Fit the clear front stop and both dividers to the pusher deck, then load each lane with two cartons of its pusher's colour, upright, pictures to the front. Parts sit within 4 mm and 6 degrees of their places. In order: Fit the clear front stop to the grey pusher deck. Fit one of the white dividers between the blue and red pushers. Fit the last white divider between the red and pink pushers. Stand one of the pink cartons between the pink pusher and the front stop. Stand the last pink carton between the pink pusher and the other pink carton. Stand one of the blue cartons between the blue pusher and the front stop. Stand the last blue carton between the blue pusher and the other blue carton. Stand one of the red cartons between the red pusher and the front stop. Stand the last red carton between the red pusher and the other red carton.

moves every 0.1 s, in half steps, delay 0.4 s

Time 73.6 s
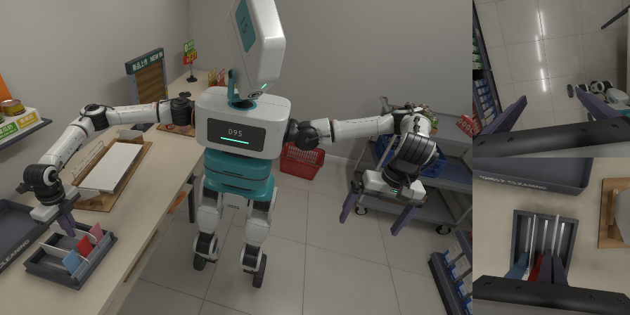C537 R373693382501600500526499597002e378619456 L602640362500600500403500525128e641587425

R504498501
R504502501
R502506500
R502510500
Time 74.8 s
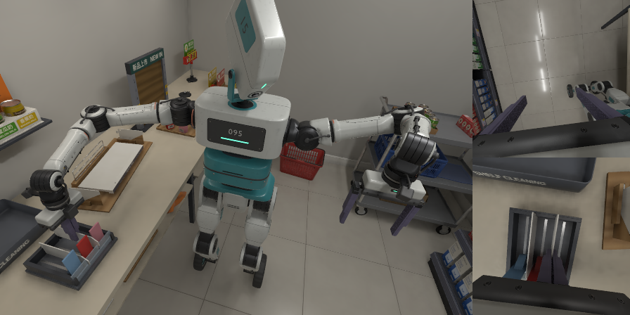C537 R373698382500600500526500596002e378621456 L602640362500600500403500525128e641587425

R500518500
R500524500
R500522500
R500516500
R500512500
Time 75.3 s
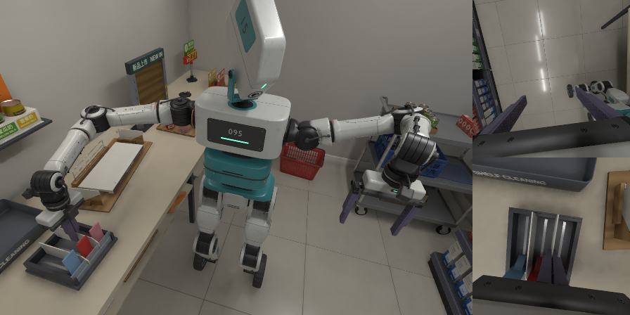C537 R373699382500600500526500596002e378621456 L602640362500600500403500525128e641587425

hold
R500502500
hold
hold
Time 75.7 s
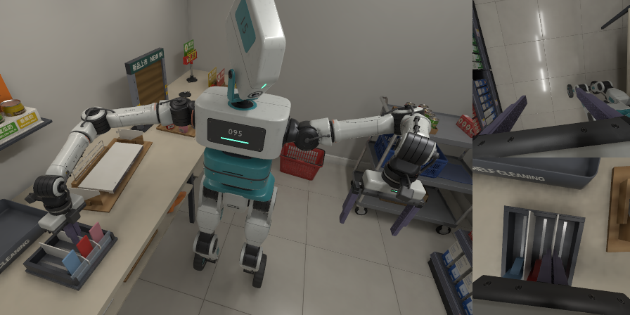C537 R373703382500600500526500596002e378622456 L602640362500600500403500525128e641587425

R500502500500502500511
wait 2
R500500500
R500492500
R500482500
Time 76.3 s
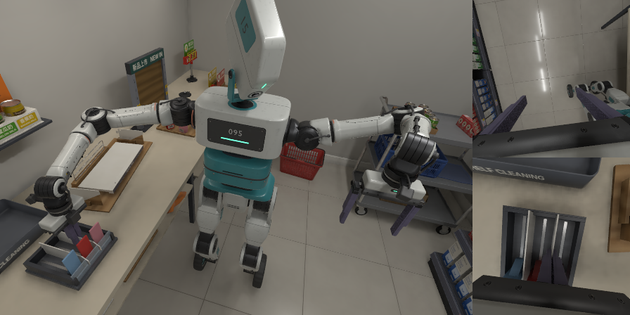C537 R373704382500600499527501596002e378623456 L602640362500600500403500525128e641587425

R500464500
R500444500
R500424500
R500410500e497468505
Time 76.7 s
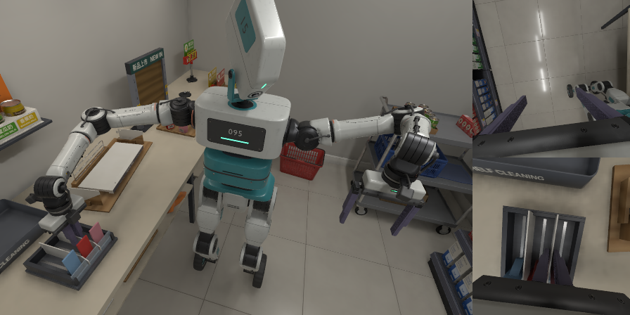C537 R373703382500600500527500596013e378623456 L602640362500600500403500525128e641587425

R501416516500496500512
R504438544500488500500
R507464572502482500527
R509486590502480500500
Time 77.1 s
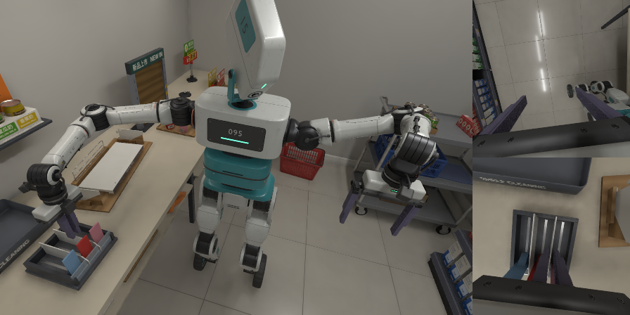C537 R373690382500600499527501596013e378620457 L602640362500600500403500525128e641587425

R510500598502478500521
R510504600502476500500
R510504600502478498503
R510504600502478498500
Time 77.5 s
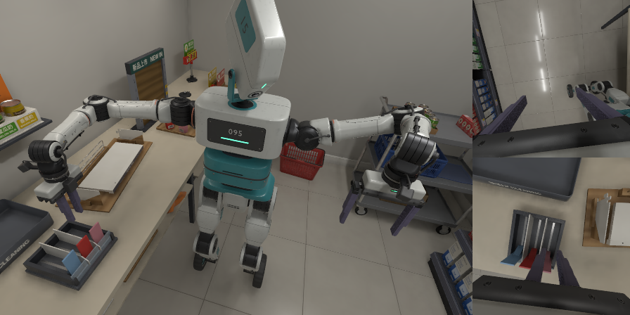C537 R375678393500600499518501598038e377615466 L602640362500600500403500525128e641587425

R511502594502478500500
R509502584502480500500
R508502566502484500500e523504561
R506502542502490498500e516506540
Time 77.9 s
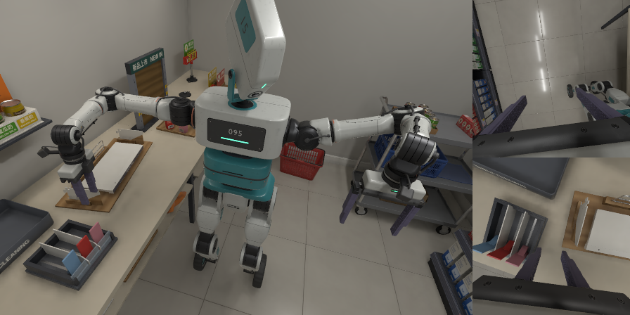C537 R377678415500600499501501600051e378615488 L602640362500600500403500525128e641587425

R502502522e508504519
hold
R500500502
R500500500500500500500
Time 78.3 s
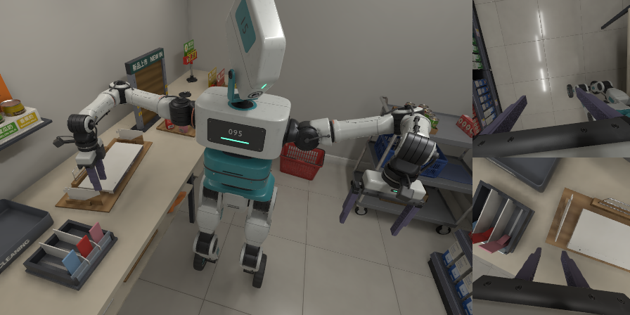C537 R379679431499600499487501599051e384615505 L602640362500600500403500525128e641587425

hold
hold
B498500497
B492500489
B483500477
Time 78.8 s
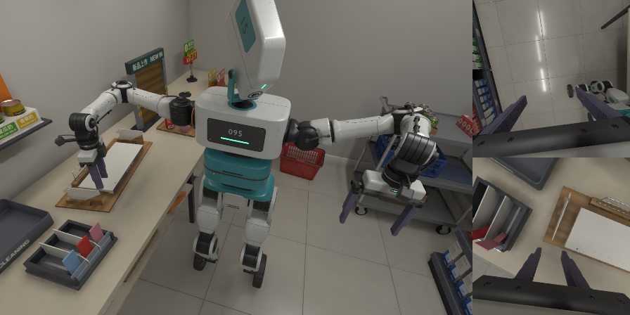C537 R379679433500600500486500599051e385616508 L602640362500600500403500525128e641587425

R499500504 L498498502 B475501465
R499498506 B467502454
B460502444
L500500500 B455502436
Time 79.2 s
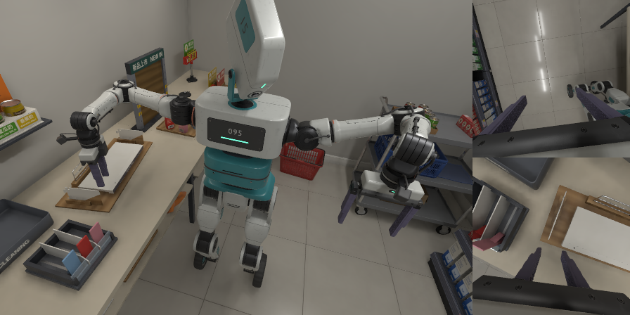C537 R379679438500600500488500599051e386616511 L600640362500600500404500527128e641587424

R500500502 B451503431
B448504427
R502500502 B446504424
L500500500 B446504423
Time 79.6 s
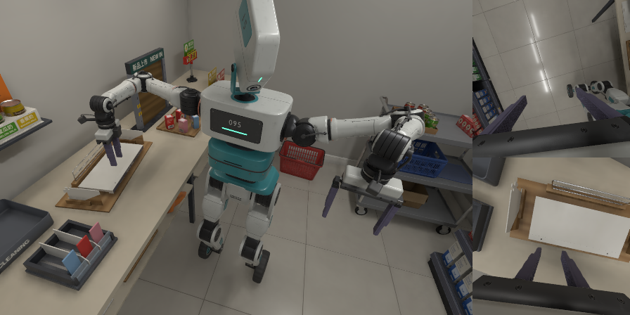C537 R381679474500600500503500600051e398616541 L588640365500600500409500541128e638587421

B447504425
B449503428
B454503434
B459502442
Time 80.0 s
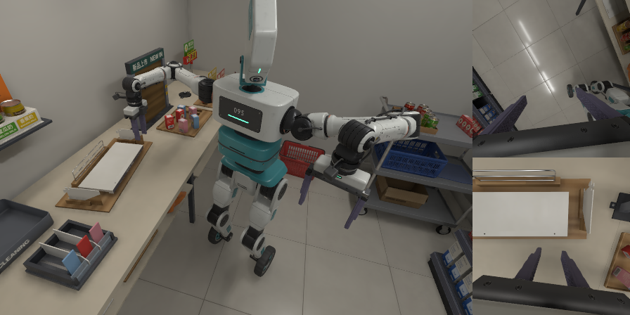C537 R394679526500600499526501597051e425616587 L571640373500600500420500561128e632586416

L500502498 B465502451
R499500496 L502502498 B472501461
B481501472
R497500496 B489500484
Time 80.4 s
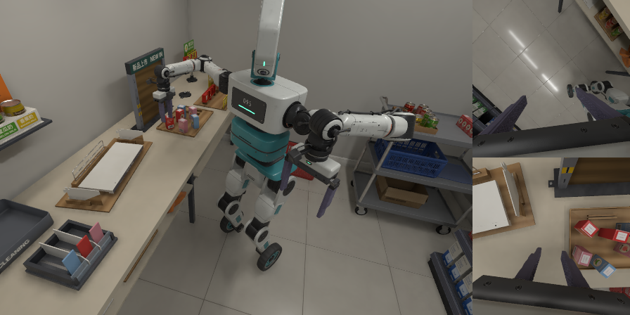C537 R416679571500600499545501589051e461616625 L557639384500600500435500576128e626586413

R495500497 L500500498
hold
hold
hold
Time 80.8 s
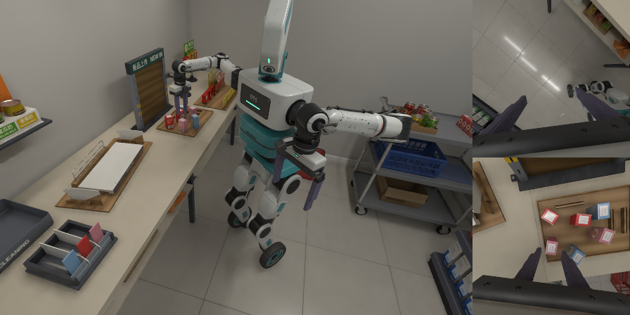C537 R431679591500600499555501584051e485616642 L552639391500600500444500583128e622587412

hold
R500512498
R499526496
R499542494500498500500
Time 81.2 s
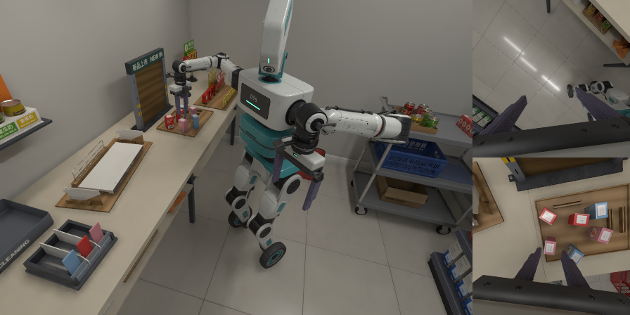C537 R431679591500600499555500584051e486616643 L551639391500600500444500583128e622587412

R497552492
R499552494
R500544498
R500534500
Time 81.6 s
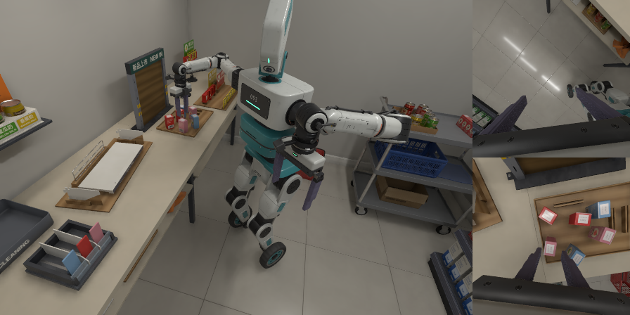C537 R431683591500600500555500584051e485615643 L551639391500600500444500583128e622587412

R500526500
R500516500
hold
hold
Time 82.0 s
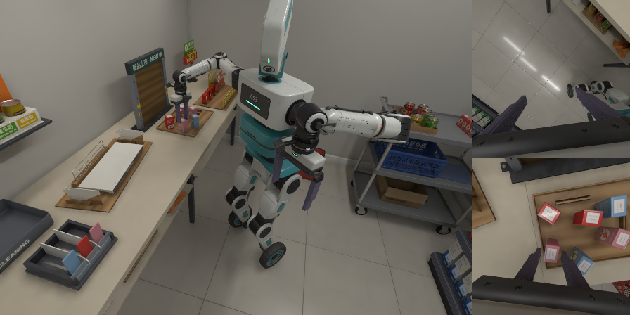C537 R431693590500600500554500584051e484615642 L551639391500600500444500583128e622587412

R500498500500500500497
hold
hold
R500500500500500500497
hold
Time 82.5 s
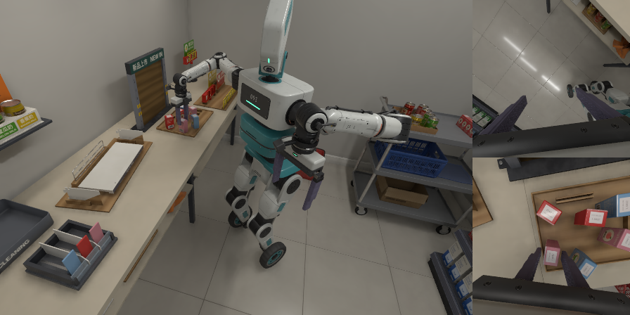C537 R431696590500600500554500584051e483615642 L551639391500600500444500583128e622587412

R500500500500500500497
hold
R500500500500500500497
hold
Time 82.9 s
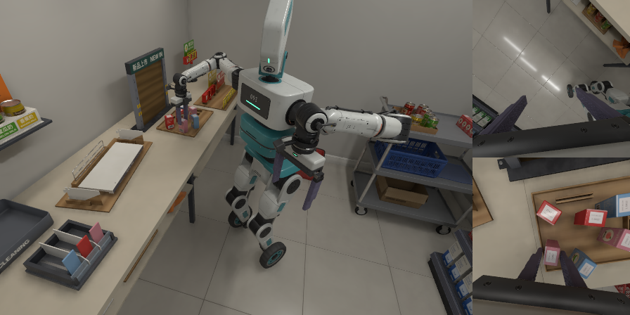C537 R431696590500600500554500584045e483615642 L551639391500600500444500583128e622587412

R500500500500500500497
hold
R500500500500500500497
hold
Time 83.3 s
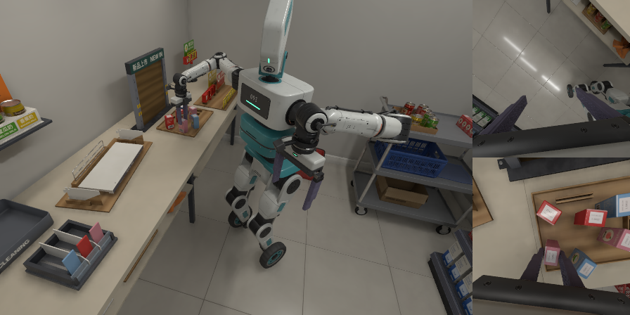C537 R431696590500600500554500584039e483615642 L551639391500600500444500583128e622587412

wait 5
R500500498
hold
hold
hold
R498488500
R498470500
R500440500
R500416500e503508504
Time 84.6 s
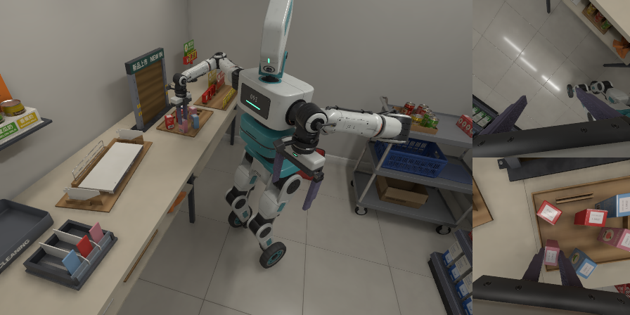C537 R431696590500600500554500584035e483615642 L551639391500600500444500583128e622587412

R502402498e496512499
R503402495502504500500
R508424486502518502500
R513450473502530502500
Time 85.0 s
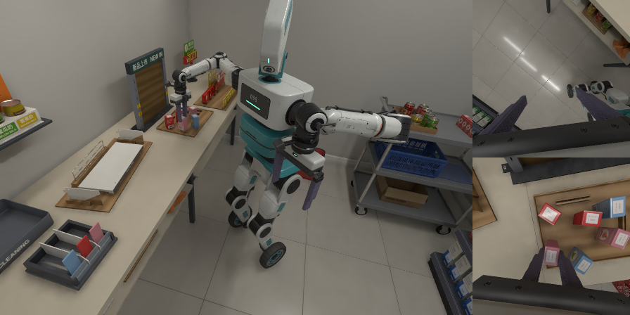C537 R431689590500600500554500584035e484615642 L551639391500600500444500583128e622587412

R516472466502536502500
R518486466502538502500
R518494466503538504500
R516496465503538504500
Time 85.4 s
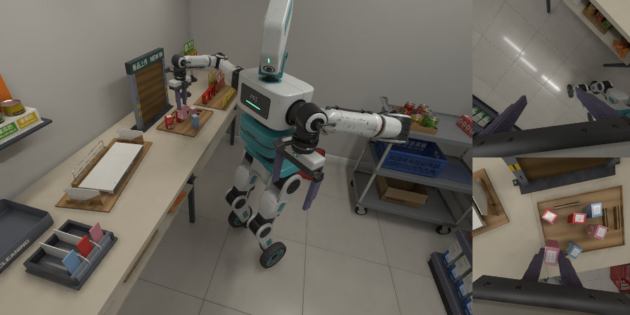C537 R432669588499600500559500581035e482616642 L551639391500600500444500583128e622587412

R516496465503538504500
R516496466503538504500
R512496465501538504500
R508496464501538504500
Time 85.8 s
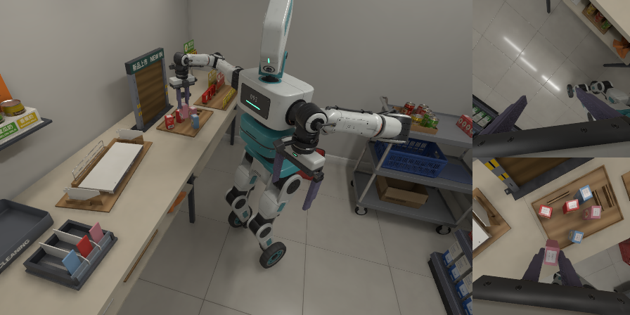C537 R435665581498600503579500561035e478615640 L551639391500600500444500583128e622587412

R501496463501538504500
R497496464501538504500
R495496464501538504500
R493496463501538506500
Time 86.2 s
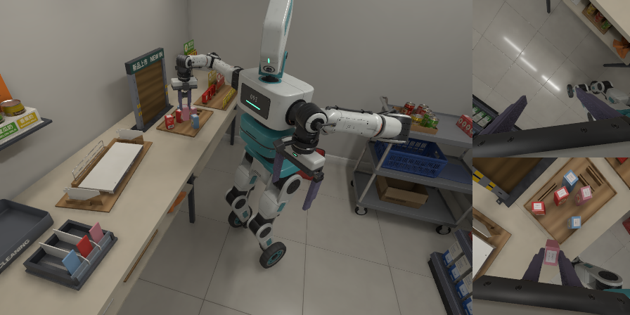C537 R438665573496600506593502536035e471615636 L551639391500600500444500583128e622587412

R489496463499538506500
R485496464499538506500
R483496462501538506500
R481496461501538506500e466492460
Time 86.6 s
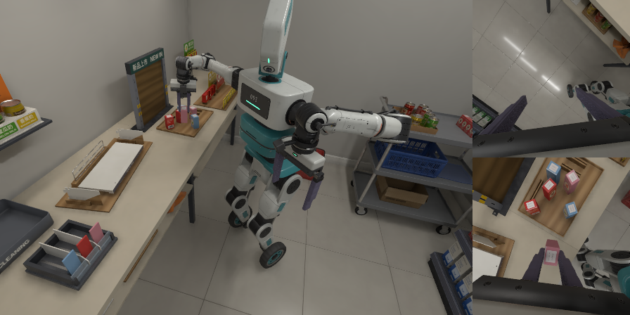C537 R438664566495600508600504508035e463614630 L551639391500600500444500583128e622587412

R479496461499538508500
R477496462499538508500
R477498462499538506500
R475498462499538508500
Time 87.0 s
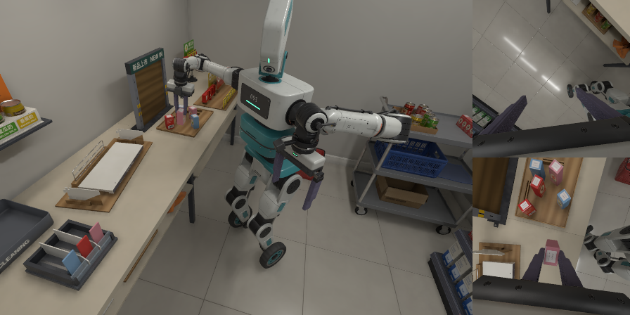C537 R435663557493599511597509479035e455614621 L551639391500600500444500583128e622587412

R472496460499538508500
R470496461499538508500e477486455
R468498461499536508500e482476459
R468498461498536509500e484476460
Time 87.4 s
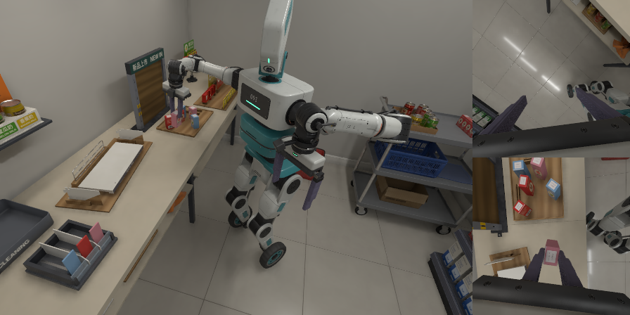C537 R430663549492599513587513452035e448613612 L551639391500600500444500583128e622587412

R474496468498530509500e487480464
R480498477499522506500e491486473
R490500488499512504500e495494483
Re499498496
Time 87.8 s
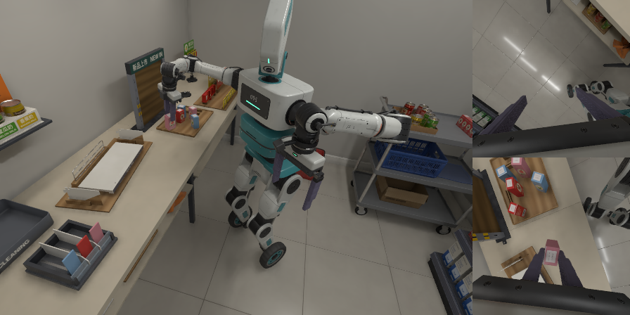C537 R424662540490598516569518430035e443610602 L551639391500600500444500583128e622587412

hold
hold
R500498500 B501500501
B505500506
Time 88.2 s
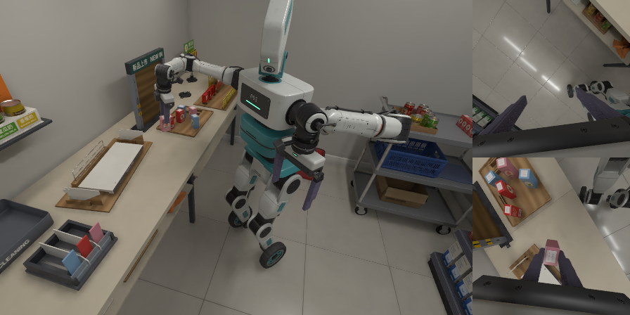C537 R419662535489598517555520419035e441607597 L551639391500600500444500583128e622587412

B513500517
R500500498502500500500 B522501529
L499502496 B531501541
R499500496 L502502498 B539502551
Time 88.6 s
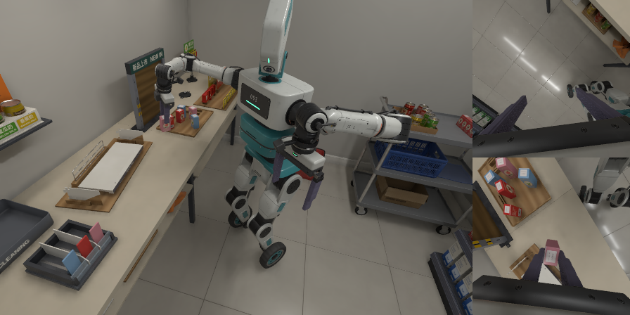C537 R419662535488598517555520419035e441607597 L551639391500600500444500583128e622587412

R499500496 B546502560
B551503567
B554504572
B556504575
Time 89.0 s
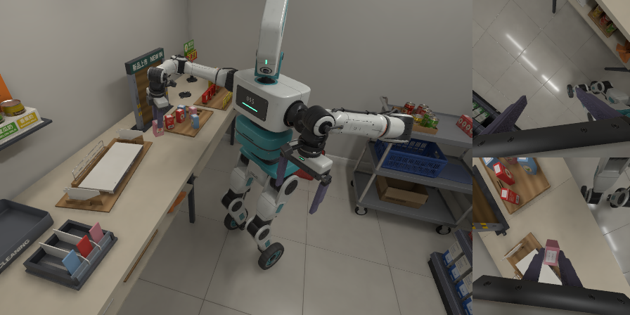C537 R410662514487598516563521425035e422607573 L557639384500600500436500577128e626587412

B557504576
L502500500 B557504576
B555504573
B551503568
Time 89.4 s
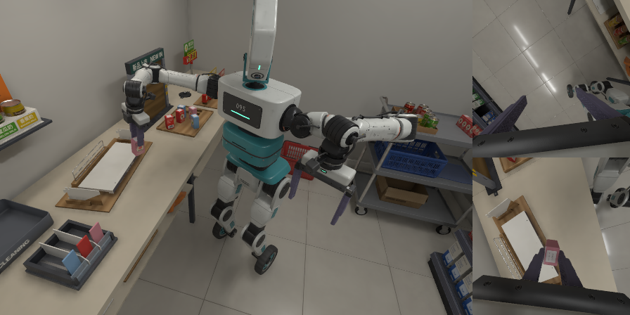C537 R400662476484598513575521437035e403607541 L567639374500600500423500564128e629588414

B546503561
B540502553
B533502544
B524501533
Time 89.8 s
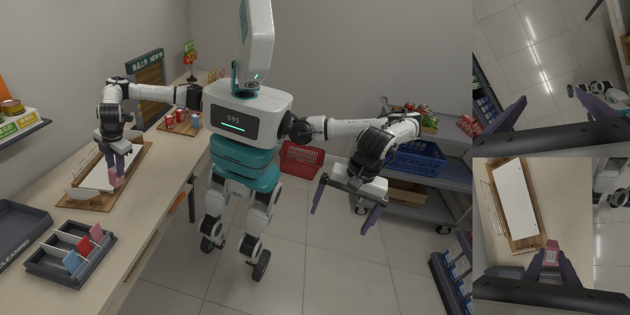C537 R397662419481598509589521458035e383607477 L585639363500600500409500542128e636588418

L498500502 B515500521
R499498504 L498498502 B506500509
R497498505 L498498500
hold
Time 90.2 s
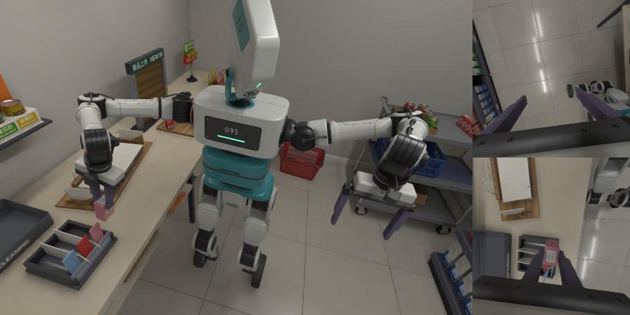C537 R402662388480598507593521471035e380607449 L596640359500600500404500529128e638588420

hold
L500500500
hold
hold
